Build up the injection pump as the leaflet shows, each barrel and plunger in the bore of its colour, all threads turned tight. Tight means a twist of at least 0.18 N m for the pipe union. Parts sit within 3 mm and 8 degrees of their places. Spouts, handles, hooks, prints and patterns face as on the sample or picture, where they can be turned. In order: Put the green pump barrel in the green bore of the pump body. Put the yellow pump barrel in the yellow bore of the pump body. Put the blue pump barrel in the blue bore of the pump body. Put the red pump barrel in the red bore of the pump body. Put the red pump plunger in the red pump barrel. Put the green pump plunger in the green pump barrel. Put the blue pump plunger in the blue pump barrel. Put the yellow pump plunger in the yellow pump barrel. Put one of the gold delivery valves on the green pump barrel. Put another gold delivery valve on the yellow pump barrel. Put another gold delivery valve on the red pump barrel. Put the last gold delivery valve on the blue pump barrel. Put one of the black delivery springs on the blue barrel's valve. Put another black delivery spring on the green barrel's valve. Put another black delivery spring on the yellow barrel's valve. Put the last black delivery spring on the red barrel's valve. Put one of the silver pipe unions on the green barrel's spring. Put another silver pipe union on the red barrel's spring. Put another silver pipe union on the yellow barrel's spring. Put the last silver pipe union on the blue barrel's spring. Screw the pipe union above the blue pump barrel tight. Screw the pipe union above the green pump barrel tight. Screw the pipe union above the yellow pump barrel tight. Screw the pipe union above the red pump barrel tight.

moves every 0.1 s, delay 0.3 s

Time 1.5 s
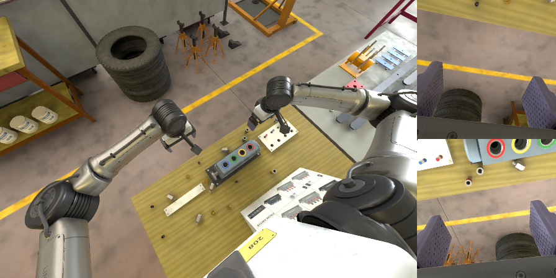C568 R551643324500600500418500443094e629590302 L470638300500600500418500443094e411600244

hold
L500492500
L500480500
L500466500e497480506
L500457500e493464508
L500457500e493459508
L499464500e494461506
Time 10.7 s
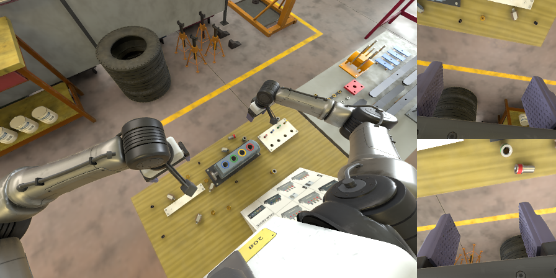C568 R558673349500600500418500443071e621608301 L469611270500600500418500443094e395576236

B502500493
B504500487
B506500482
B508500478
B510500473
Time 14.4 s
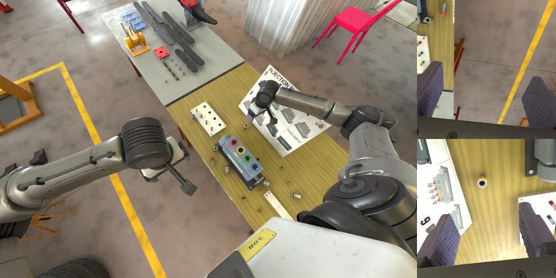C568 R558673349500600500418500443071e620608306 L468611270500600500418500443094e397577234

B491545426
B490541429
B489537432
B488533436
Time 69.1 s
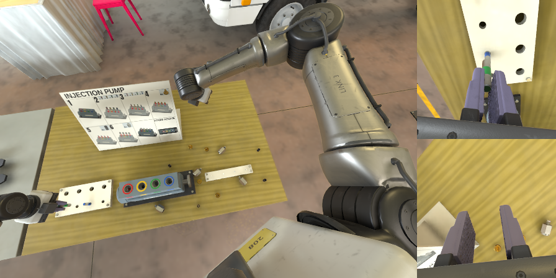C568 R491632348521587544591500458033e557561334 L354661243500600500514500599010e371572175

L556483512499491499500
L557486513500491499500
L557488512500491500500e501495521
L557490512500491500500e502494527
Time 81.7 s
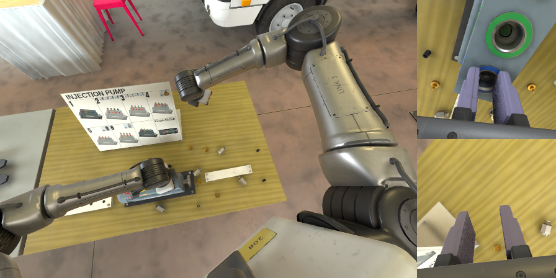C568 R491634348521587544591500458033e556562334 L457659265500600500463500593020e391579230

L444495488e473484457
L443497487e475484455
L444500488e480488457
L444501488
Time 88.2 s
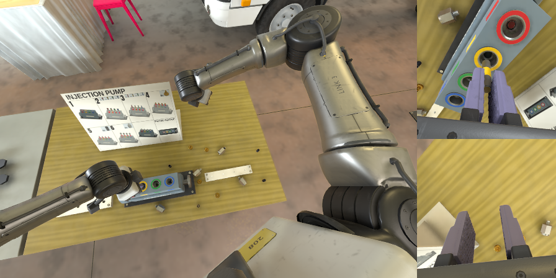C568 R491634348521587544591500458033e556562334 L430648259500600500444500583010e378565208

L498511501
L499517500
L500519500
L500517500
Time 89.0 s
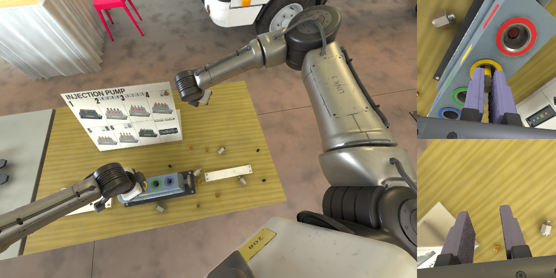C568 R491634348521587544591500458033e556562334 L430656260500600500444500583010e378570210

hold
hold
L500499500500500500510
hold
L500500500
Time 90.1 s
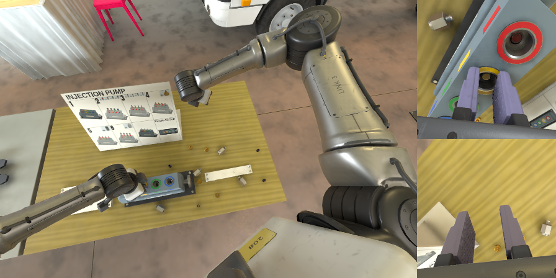C568 R491634348521587544591500458033e556562334 L430659260500600500444500583020e378573210

L502493503
L511484515e507488517
L522478529e514486531
L531482541
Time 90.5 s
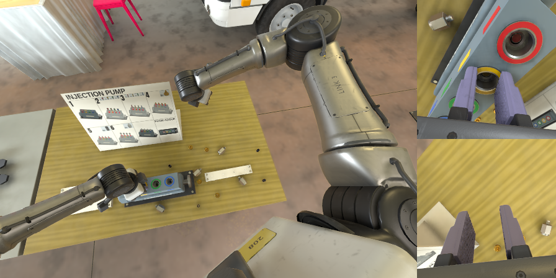C568 R491634348521587544591500458033e556562334 L430659260500600500444500583025e378573210

L535492544
L536501544
L536505545
L535511544e536513541
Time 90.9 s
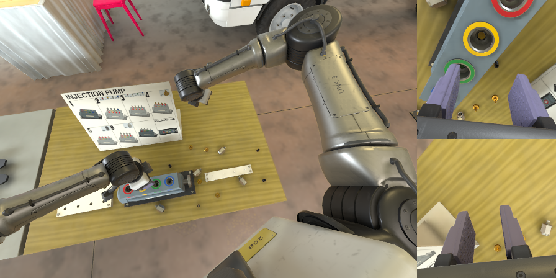C568 R491634348521587544591500458033e556562334 L437652270500600500444500583059e383569220

L534515544e539515539
L533521542e540518535
L531526540
L528533536
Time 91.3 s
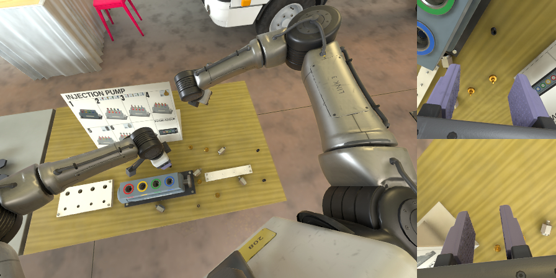C568 R491634348521587544591500458033e556562334 L450653286500600499444501583059e397573238

L525538533
L520546527
L515550520
L508546511
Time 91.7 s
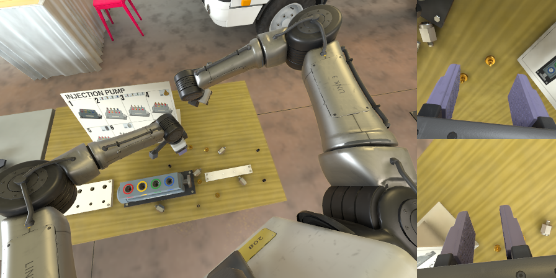C568 R491634348521587544591499458033e556562334 L464662303500600499444501583059e414582251

L503537505e522523501
L499522502
hold
hold
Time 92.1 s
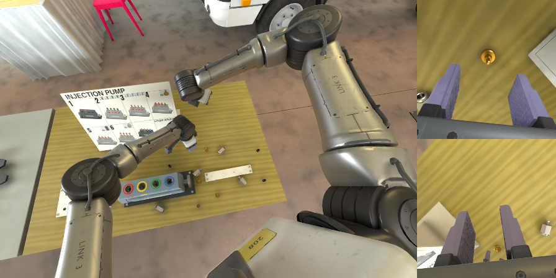C568 R491634348521587544591500458033e556562334 L472682313500600499444501583059e429598255

hold
hold
L500512500501500500460
L501522501501500500460
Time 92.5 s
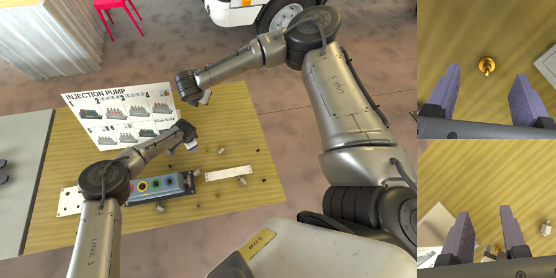C568 R491634348521587544591500458033e556562334 L472688314500600500444500583059e432601255

L501523500500500500460
L501514500
L499506501500500501460
L499502500500500500460
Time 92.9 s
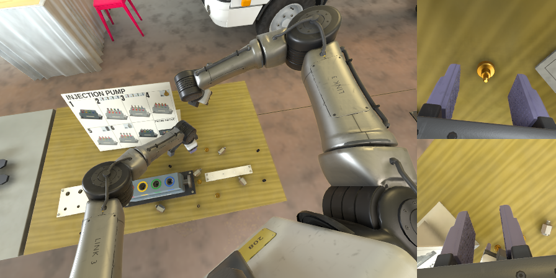C568 R491634348521587544591500458033e556562334 L472693314500600500444500583059e434604255

L500500500500500500463
hold
hold
hold
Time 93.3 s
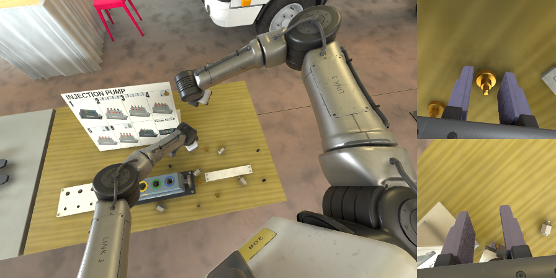C568 R491634348521587544591500458033e556562334 L472696314500600500444500583028e436607254

hold
L500494500
L500484500
L498469498
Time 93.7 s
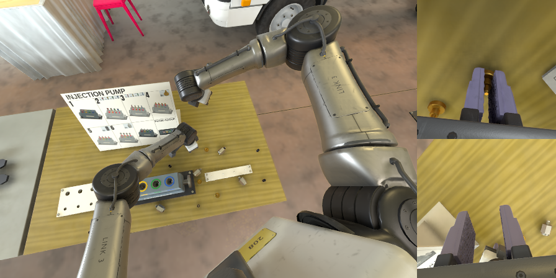C568 R491634348521587544591500458033e556562334 L472696314500600500444500583010e436607254

L497456495e474467503
L493451489e468462500
L490452483e466462496
L487456476
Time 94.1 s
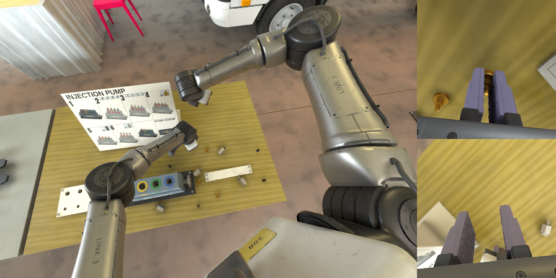C568 R491634348521587544591500458033e556562334 L472690314500600500444499583010e432603255

L484460471
L481466466
L479470462
L478476459e464477474
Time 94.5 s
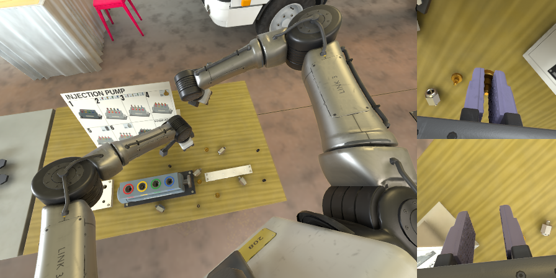C568 R491634348521587544591500458033e556562334 L468670307499600501444499583010e419587253

L477480458e466479472
L476485456e467483469
L475489455e467485466
L474493454
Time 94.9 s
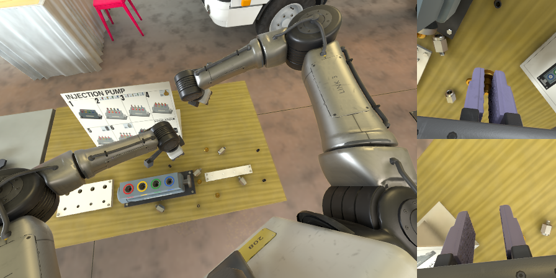C568 R491634348521587544591500458033e556562334 L460658293500600501444499583010e404577244

L475497455
L479503462
L485508472
L493507485
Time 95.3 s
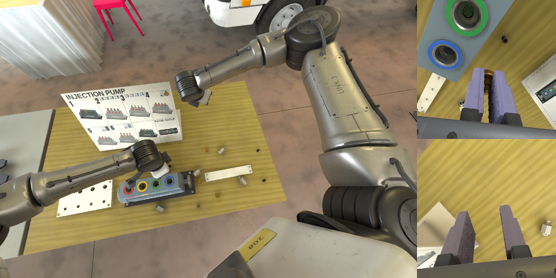C568 R491634348521587544591500458033e556563334 L451653277500600501444499583010e390571231

L498502495
hold
hold
L499504500
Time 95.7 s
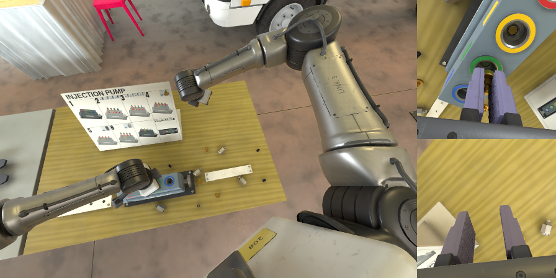C568 R491634348521587544591500458033e556562334 L443655262500600500444500583010e384571221

L499508500
L499509500
L500508500
L500507500
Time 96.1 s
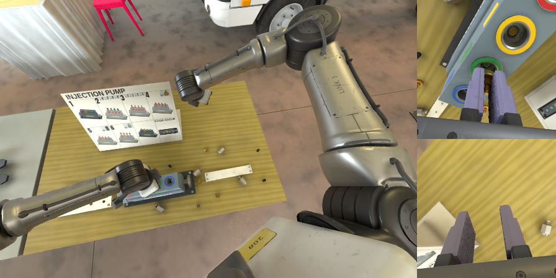C568 R491634348521587544591500458033e556562334 L443655262500600500444500583010e384571221

L500506500
hold
hold
hold
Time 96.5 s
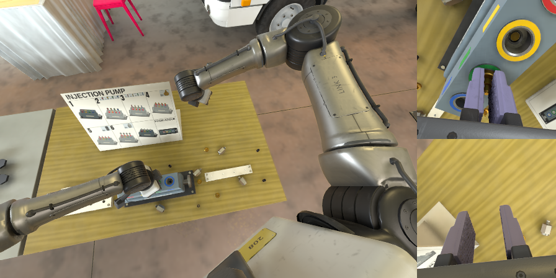C568 R491634348521587544591500458033e556562334 L443658262500600500444500583010e384574221

L500500500500500500510
hold
hold
hold
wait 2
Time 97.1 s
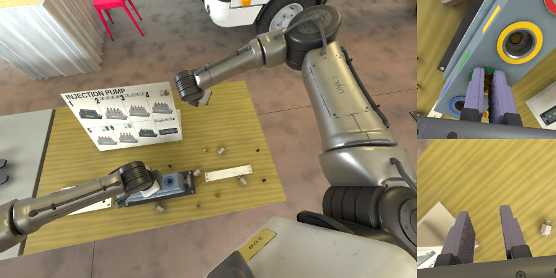C568 R491634348521587544591500458033e556562334 L443659262500600500444500583010e384575221

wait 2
L500493500500500500539
L503487500e500488502
L520486497
L539491494
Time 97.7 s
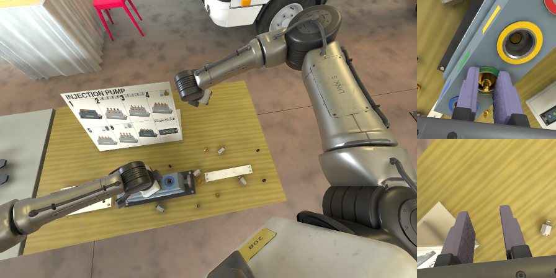C568 R491634348521587544591500458033e556562334 L443659262500600500444500583020e384575221

L551496492
L553501492
L552505492
L551509492
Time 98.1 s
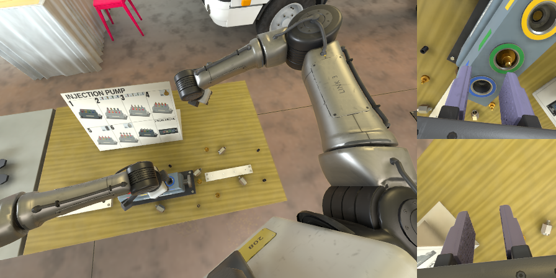C568 R491634348521587544591500458033e556562334 L453654261500600500444500583041e387572226

L551512492
L550514492
L548518492
L547522493e541527522
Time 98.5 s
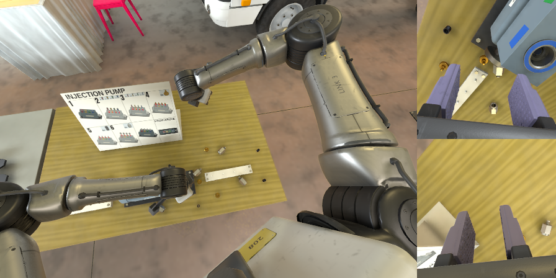C568 R491634348521587544591500458033e556562334 L474656257499600500444500583059e398579239

L544528493e541530517
L540533494e537532511
L532540494e533534505
L525542495
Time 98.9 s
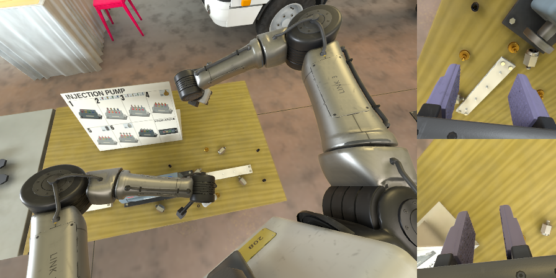C568 R491634348521587544591500458033e556563334 L494665254499600500444500583059e415591250

L515539497
L507532499
L502519500
L500507500
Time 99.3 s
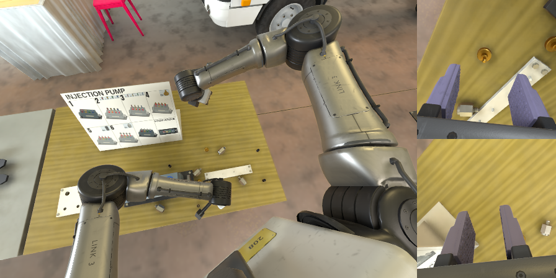C568 R491634348521587544591500458033e556562334 L507681252500600500444500583059e429604253

hold
hold
L499511501500500499460
L499522502500500499460
L498523501500500499460
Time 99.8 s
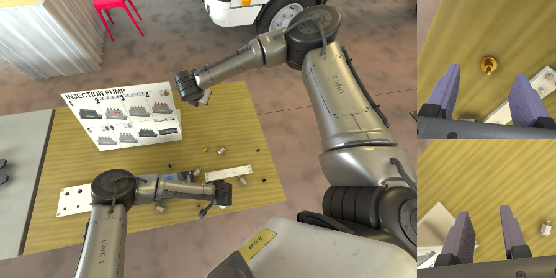C568 R491634348521587544591500458033e556562334 L508688252500600500444500583059e433610251

L499514501
L499506501500500500460
L500502501500500500460
L500500500500500500465
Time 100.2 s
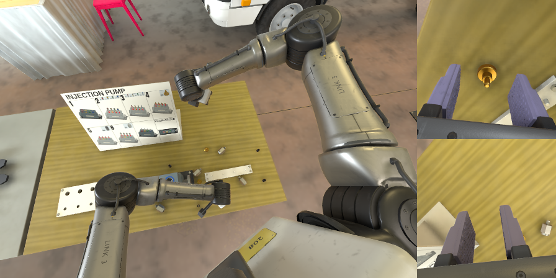C568 R491634348521587544591500458033e556562334 L508694252501600500444500583054e433614249

hold
hold
hold
hold
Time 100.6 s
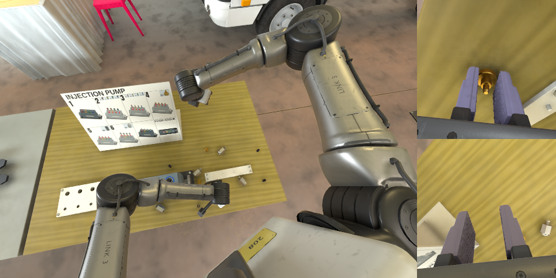C568 R491634348521587544591500458033e556562334 L507696252501600500445500583017e433615249

L500493500
L500484500e498488506
L497467501
L493452502
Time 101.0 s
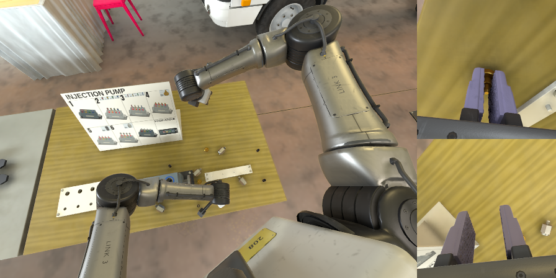C568 R491634348521587544591500458033e556562334 L507696252501600500445500583010e433615249

L484445502
L477447502
L469452503e467460498
L462457504
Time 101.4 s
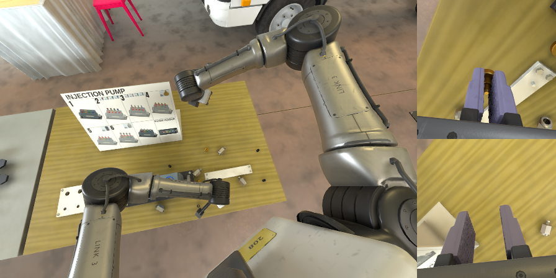C568 R491634348521587544591500458033e556562334 L505681253501600500444500583010e430607252

L456462504
L451468504499500501500
L448474505
L446479506
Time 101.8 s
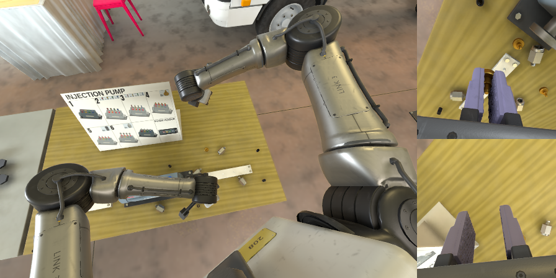C568 R491634348521587544591500458033e556562334 L492661254501600500445500583010e416591251

L445484505
L444487505e464475460
L443492505e469477460
L442496506
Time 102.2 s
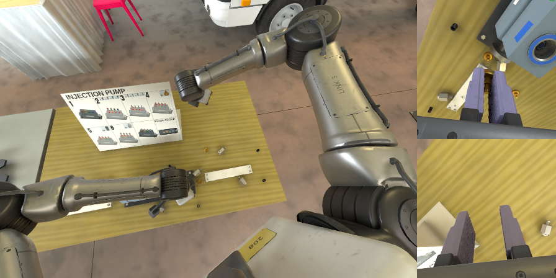C568 R491634348521587544591500458033e556562334 L471651256500600500445501583010e398577239

L442502505
L444506505
L455513504
L469516503
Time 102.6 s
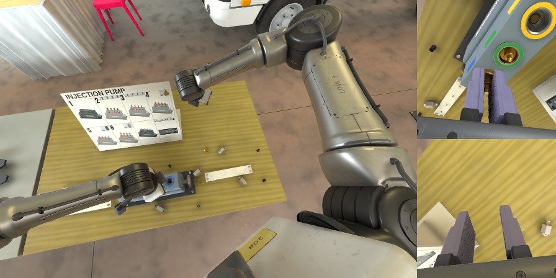C568 R491634348521587544591500458033e556562334 L447648258501600500445501583010e385568223

L485513502
L495506501500500501500
hold
hold
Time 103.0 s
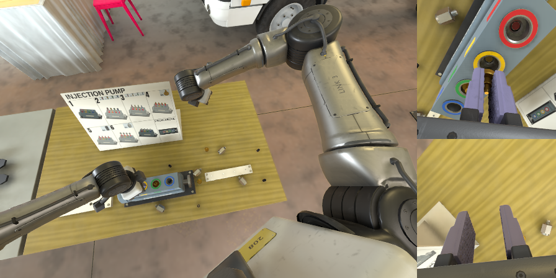C568 R491634348521587544591500458033e556562334 L430653260500600499445501583010e378568210

L501503499501500499500
L501507498
L500509498
L500509500
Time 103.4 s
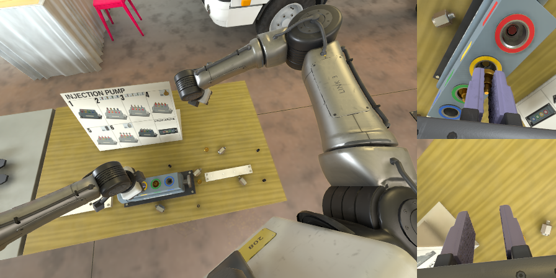C568 R491634348521587544591500458033e556562334 L430654260500600499445500583010e378569210

L500507501
L500506500
hold
hold
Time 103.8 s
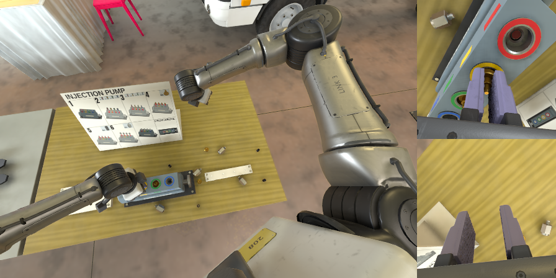C568 R491634348521587544591500458033e556562334 L430657260501600500445500583010e378571210

hold
L500500500500500500510
hold
hold
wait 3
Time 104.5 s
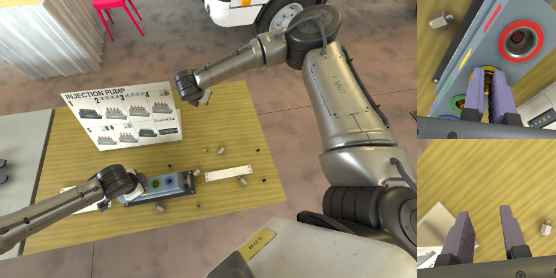C568 R491634348521587544591500458033e556562334 L430659260501600500445500583010e378572210

hold
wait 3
L500493500500500500539
L503486502e500488502
L515479512
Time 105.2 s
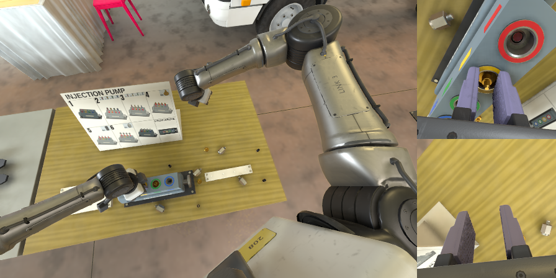C568 R491634348521587544591500458033e556562334 L430659260501600500445500583020e378572210

L529477524
L540482533
L544491536
L546499536e533504549
